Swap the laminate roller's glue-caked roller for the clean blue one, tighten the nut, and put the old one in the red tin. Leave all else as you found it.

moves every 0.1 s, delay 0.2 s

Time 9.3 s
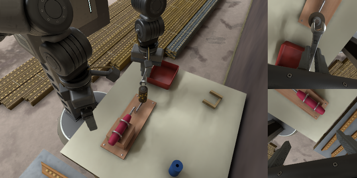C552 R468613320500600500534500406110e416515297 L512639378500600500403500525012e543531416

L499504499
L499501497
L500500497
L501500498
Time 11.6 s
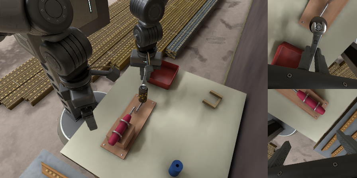C552 R468613320500600500534500406110e416515297 L511642375501600500401501515012e542534413

L482499496499464501500e495503492
L483499494499465501500e494503491
L486499494499470501500
L489499494499476500500
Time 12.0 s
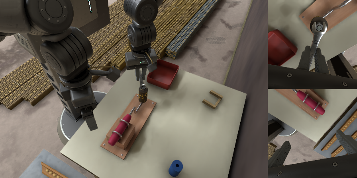C552 R468613320500600500534500406110e416515297 L506642375501600500403501476013e540534410

L493500494499482500500
L495500495500487500500
L498500497500492500500
hold
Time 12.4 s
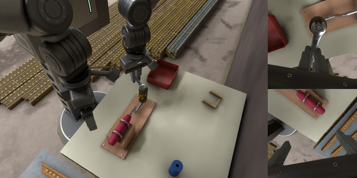C552 R468613320500600500534500406110e416515297 L502642373500600500414500449012e538535407

hold
hold
R505501504500509500460 L494499505
R510503509500520500460 L489498511499499500500
R516505515500534500460 L496494513499496500500
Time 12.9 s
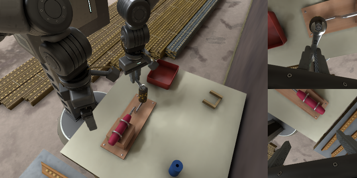C552 R468613320500600500534500406110e416515297 L501642373500600500416500445012e538535407

R520507520500545500460e527503510 L512490511500491501500
R523508524500552500460 L534489505500485501500
R526509526500556500464 L551492500500480501500
R527509526500558500500 L561494496500475500500e523500531
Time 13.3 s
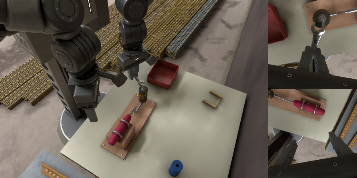C552 R473615325500600500495500400070e423516299 L501640377500600499419500441012e539534409

R526509525500558500500 L562497495501470500500e520502528
R525508525500558500500 L561498495501465499500e518505524
R524508525500557500500 L561500495500462499500e517510520
R525508525500558499500 L562501495500459499500e516512517
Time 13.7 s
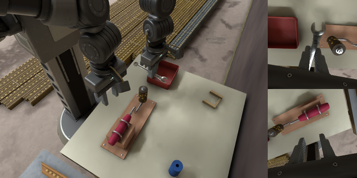C552 R483619334500600500428500430034e436519305 L522637376499600500442500419012e548534421

R525509525500558499500 L562504496500459500500e514514513
R526509526501558499500 L561507495500458500500e512517509
R526509525501558500500 L560511495500460499500e510520504
R525510525500558500500 L558517495500463499500e511530500
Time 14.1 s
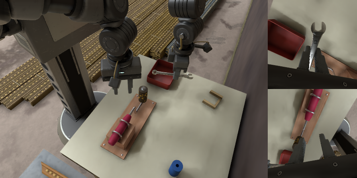C552 R492622344500600500400500499034e448523310 L545638374499600500490500400012e554538428

R525512525500557500500 L556523495500466499500e511537497
R524518524500555500500 L554529496500468499500e508539492
R523523522500550500500 L551533496500470499500e503538486
R517524517500539500500 L547535495500473499500
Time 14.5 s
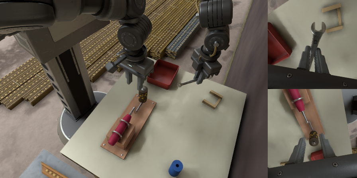C552 R502626354500600500427500568034e459530317 L568644372499600500540500408012e558549428

R512520512500527499500 L541536495500477499500
R506511506500515499500 L526534497500485499500e497538484
L511530498e497531490
L501524498
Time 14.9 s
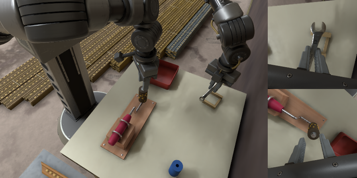C552 R509634361499600500473500596034e468540323 L586657371499600500571501429012e558564422

L499517499
R499500500 L499509499
hold
hold
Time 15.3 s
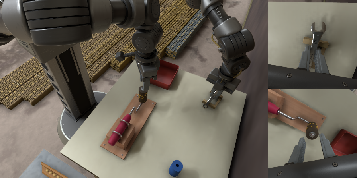C552 R510635361500600500478500598034e468541323 L589667371500600500575500433012e557573418

hold
R499505500500499500486
R499510500500497500500 L500500500500500500512
R498513499
R499512499 L500498500
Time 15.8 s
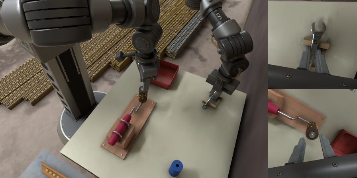C552 R510636361500600500477500597034e469541323 L589668371500600500574500433012e557574418

L499489500
R500503500500500500480 L499476500499501500500
L495462501497508502500
L489455502494518504536
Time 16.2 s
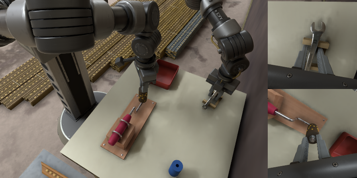C552 R510640361500600500475500597020e469544322 L589667371500600500574500433024e557573419

L481461502489531506500
R499500500500496500500 L475474503485540507500
R500500500500477500500e499493504 L472483503482546506500
R500500500500455500500 L471485503479547504500e513489546
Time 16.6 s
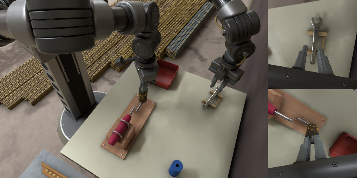C552 R510640361500600500475500597011e470544322 L586652371496600493559497419027e561562428

R500500500500441500500 L471485503477546501500e511491546
R500500499500437500500 L471485504475545500500e509495544
R500500499500436500500 L472485503473545498500e507498541
R500500499500436500500 L473485503472543495500e506502541
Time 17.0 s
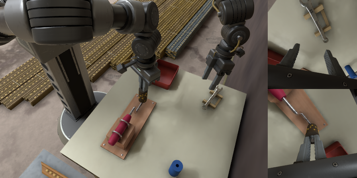C552 R509640361500600500434500575011e469541324 L575645372481595475504475403060e566557445

R500500499499437499500 L472485503470541493500e505505540
R500500499499437499500 L472485503469539491500
R500500499500437500500 L472485504467538490500
R500499499500437500500 L471486505466536488500
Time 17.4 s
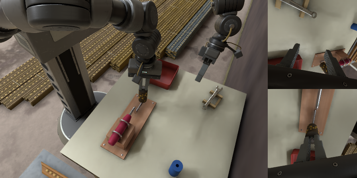C552 R509640361500600500400500500011e469536328 L564639373467584457452446431060e568557460

R501499499500437499500e499495505 L469489506464534486500
R501499499500437499500 L465493506463532484500
R501499499500437500500e500500500 L461499507462529482500e499520527
R501499499500437499500 L457503508461527481500e499526525
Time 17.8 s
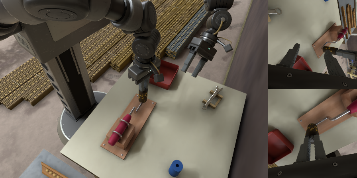C552 R509640361500600500432500427011e468532331 L553634375454568442422438490060e569561474

R501499500500436499500e500502497 L455508510461524481500e498534525
R501499500500436499500 L455510511463521482500
R501499500500437500500e501503497 L463510509470515485500
R501499500500437499500 L474507507478510489500
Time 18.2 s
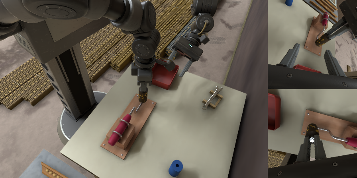C552 R509640361500600500508500400011e468532331 L537635378445548432416468545060e569570484

R501499500500437499500e500502497 L486504503487505493500
R501499500500436499500
R501499500500437500500e500502498
R501499501500436500500
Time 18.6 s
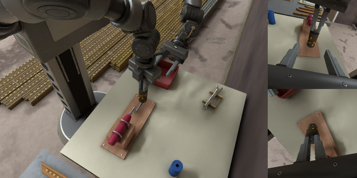C552 R509640361500600500579500439011e468532331 L526638381441535427422499563060e568579487

R501499501500437500500e500501499
R500499501500437500500
R500499501500437500500 L500500501
R500499501500440500500
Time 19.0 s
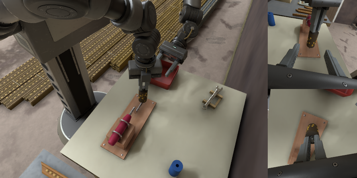C552 R509640361500600500598500518011e469532332 L526638381441534427422500563060e568579487

R500499501500460500500
R500499500500481500500
hold
hold
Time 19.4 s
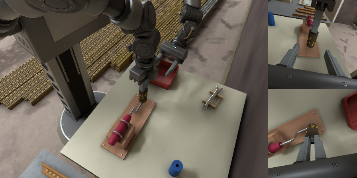C552 R509640361500600500561500579011e468529334 L526638381441534427422500563060e568579487

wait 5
R499498500500500500510
R499498500500500500509
hold
hold
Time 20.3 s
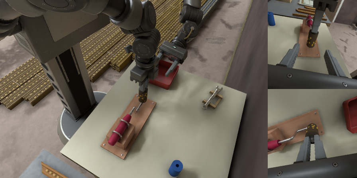C552 R509640361500600500558500582011e468529334 L526638381441534427422500563060e568579488

hold
R500501500
R500501500500513500500
R500500500500536500500
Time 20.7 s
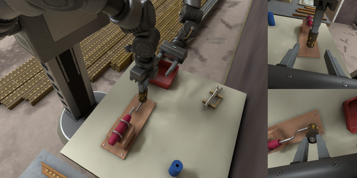C552 R509639361500600500558500582020e468529334 L526638381441534427422500563060e568579488

R500500500500556500500
R500500500500565500500
R500500500500566500500
R500499500500566499500
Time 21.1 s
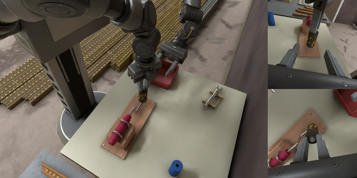C552 R509640361500600500590500544020e468531332 L526638381441534427422500563060e568579488

R500500500500566499500
R500500500500566500500e500512489
R500500500501566500500
R500500500500566500500
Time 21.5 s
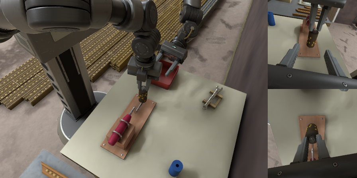C552 R509639361500600500591500459020e469537327 L526638381441534427422500563060e568579487

R500500500500566500500
R499500500500566500500e501512493
R499500500500566500500
R500500500500566500500
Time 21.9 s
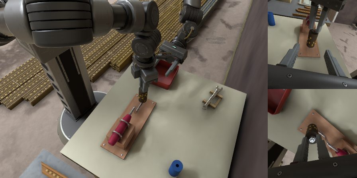C552 R510639361500600500528500404020e469542323 L526638381441534427422500563060e568579488

R500500500500567500500
R500500500500567500500e501511495
R500500500500567500500e501501501
R499500500500567500500
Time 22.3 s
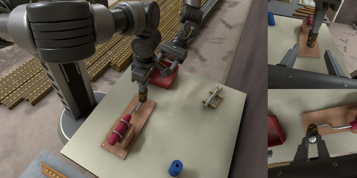C552 R509639361500600500445500417020e469547320 L526638381441534427422500563060e568579488

R499500501500566500500e500496502
R499500500501566500500e500499501
R500499500500566500500
R500500500501567500500e500500500
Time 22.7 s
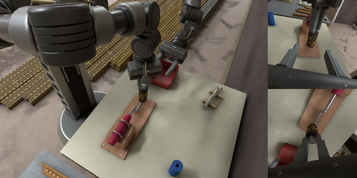C552 R509640361500600500401500489020e470548320 L526638381441534427422500563060e568579488

R500500500500567500500
R500500500500567500500e500496502
R499500500500553500500e500498501
R500499500500529500500
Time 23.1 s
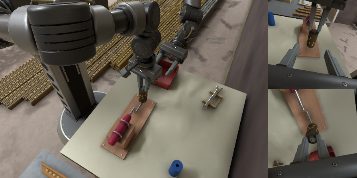C552 R509639361500600500428500569020e470548320 L526638381441534427422500563060e568579488

R500500500501510500480
R500500500
R500500500500500500500
hold
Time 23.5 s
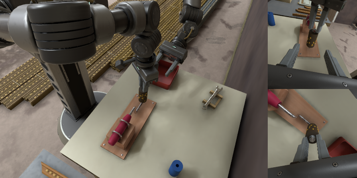C552 R509640361500600500458500591016e470547320 L526638381441534427422500563060e568579487

hold
hold
R500500500500487500500
R500500500500463500500
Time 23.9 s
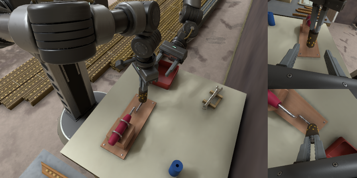C552 R509640361500600500458500591011e470547320 L526638381441534427422500563060e568579487

R500500500500442500500e498486506
R500499500500433500500
R500499500500433500500
R500499499499432500500
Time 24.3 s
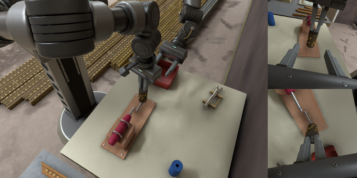C552 R509640361500600500419500558011e469545321 L526638381441534427422500563060e568579487

R500499499500432499500e499484510
R500499499500433499500
R500499499500433499500
R500499500499432500500
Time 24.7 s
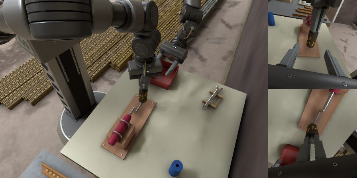C552 R509639361500600501404500474011e469540324 L526638381441534427422500563060e568579488

R500499500499432500500e499485513
R500499500500432499500
R500499500500432499500
R500499500500432500500e499494506
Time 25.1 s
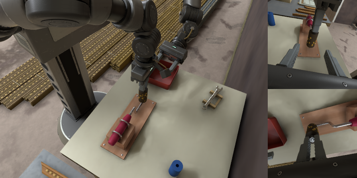C552 R509639361500600500460500408011e469535329 L526638381441534427422500563060e568579487

R500499500500432500500e500498502
R500499500500432500500e500501499
R500499500500432499500e500500499
R500499500500432499500e499499500
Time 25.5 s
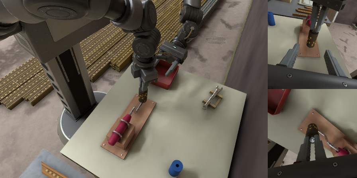C552 R509639361499600500546500411011e468532331 L526638381441534427422500563060e568579488

R500499500500432500500e499499500
R500499500500433500500e500499501
R500499500500433500500e500501498
R500499500500432500500
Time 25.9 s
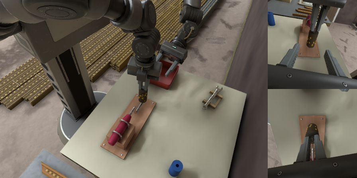C552 R509639361500600500598500481011e468532331 L526638381441534427422500563060e568579488

R500499500500432500500
R500499500500431500500
R500499500500446500500
R500499500500469500500
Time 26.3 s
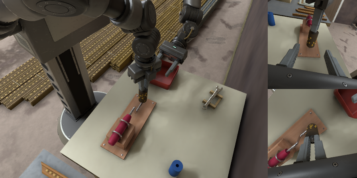C552 R509639361500600500577500564011e468531332 L526638381441534427422500563060e568579487

hold
hold
hold
R500499500500500500510
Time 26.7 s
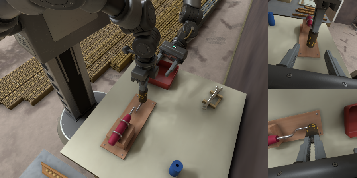C552 R509639361500600500547500588011e468528335 L526638381441534427422500563060e568579488

R500499500500500500509
hold
hold
R499500500500513500500
R499501500500536500500
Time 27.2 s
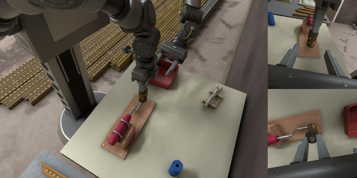C552 R510639361500600500547500588020e468528335 L526638381441534427422500563060e568579488

R500501500500556500500
R500501500500565500500
R500500499500566500500
R500500500500566500500
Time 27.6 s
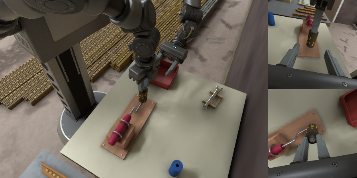C552 R509639361500600500577500564020e468531332 L526638381441534427422500563060e568579488

R500500500500567500500
R500500500500566500500
R499500500500566500500e500511491
R499500500500566500500
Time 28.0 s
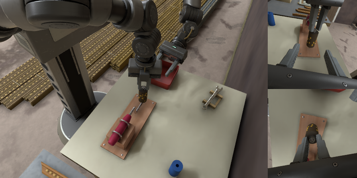C552 R510639361500600500598500482020e469536327 L526638381441534427422500563060e568579488

R500500500500566500500
R500500500500566500500
R500500500500566500500
R500500500500566500500e501511494
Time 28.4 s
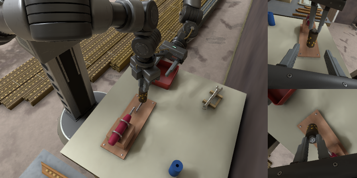C552 R509639361500600500549500413020e469541324 L526638381441534427422500563060e568579488

R500500500500566500500
R499500500500566500500
R500500500500566500500e501505498
R500500500500566500500e501501501
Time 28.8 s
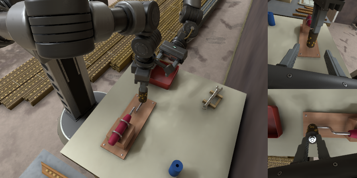C552 R509639361500600500466500406020e469546321 L526638381441534427422500563060e568579488

R500499500500567500500e501501501
R499500500500566500500e500499501
R500500500500566500500
R500500500500565500500e500497502
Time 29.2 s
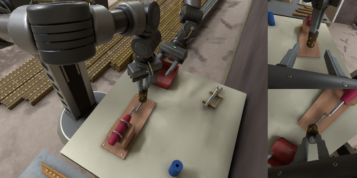C552 R509639361500600500406500466020e470548320 L526638381441534427422500563060e568579487

R500500500501566500500e500500500
R500499500501566500500e500499500
R499500500501553500500e500498501
R499500500500531500500
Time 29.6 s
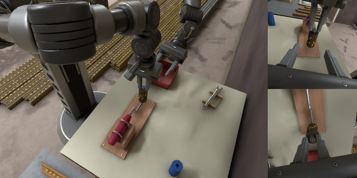C552 R510639361500600500414500550020e470547320 L526638381441534427422500563060e568579488

R499500500500511500480
hold
hold
hold
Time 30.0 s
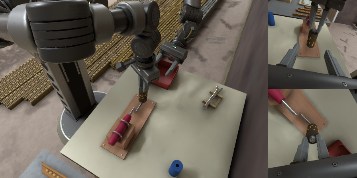C552 R509639361500600500447500585020e469547321 L526638381441534427422500563060e568579487

hold
hold
R500500500500487500500
R500500500500464500500
R500500500500444500500e499487507
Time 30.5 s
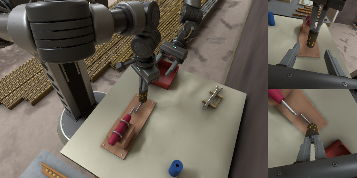C552 R509639361500600500447500585011e469547320 L526638381441534427422500563060e568579487

R500500500499435500500
R500500500499434500500
R500500500499433500500
R500500500500433500500e498485508
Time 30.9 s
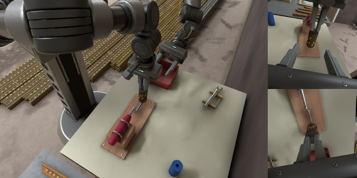C552 R509639361500600500408500540011e469543322 L526638381441534427422500563060e568579487

R500500500500433500500
R500500500500434500500
R500500500500434499500e498485511 L500500500
R500500500500434499500
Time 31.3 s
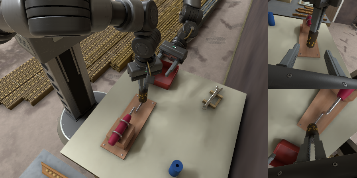C552 R509639361500600500411500454011e469538326 L526638381441534427422500563060e568579488

R500500500500434499500
R500500500500434500500
R500500500500434500500e500496504
R500500500500433499500e500499500
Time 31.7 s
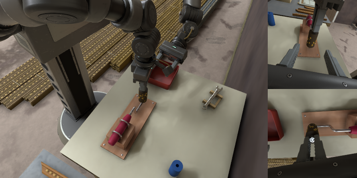C552 R509639361500600500478500403011e468533330 L526638381441534427422500563060e568579488

R500500500500434499500e500501498
R500500500500434500500e500500499
R500500500500433500500e500500500
R500499500500434500500e499500499
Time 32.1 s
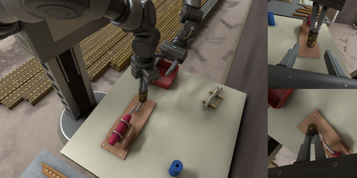C552 R509639361500600500560500420011e468531331 L526638381441534427422500563060e568579487

R500499500500434500500e499499500
R500498500500434500500e499499499
R500497500500433500500e499498500
R500497500500434500500
